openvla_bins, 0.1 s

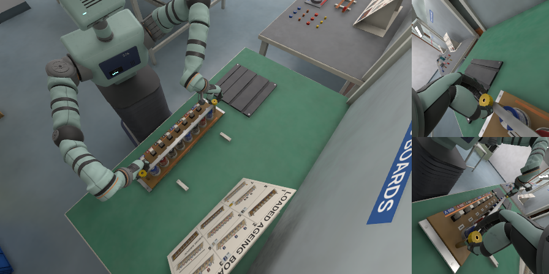R -249 139 756, 3 46 89, 50 -77 39, 24, tips 13 19 105, 20 56 106, 5 56 106. L 41 -169 906, 3 46 89, -87 45 -20, 24, tips 13 -19 104, 21 -55 105, 5 -56 105. Base. Camera 832, -3 -46 -89

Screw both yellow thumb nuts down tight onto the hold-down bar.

128 128 128 128 128 128 21 129 132 127 128 126 128 128 127 128 128 128 128 128 128 128 24 128 124 127 128 130 127 128 131 128 128 128 128
